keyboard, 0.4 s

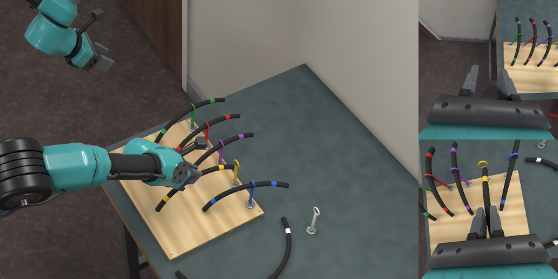R 1 1381 1027, 57 75 34, 51 0 -86, 11. L -237 1287 1327, 65 71 28, 39 0 -92, 38. Camera 2328, 2 77 64, 100 -3 0

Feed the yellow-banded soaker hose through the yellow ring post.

R> d9 w6 x11
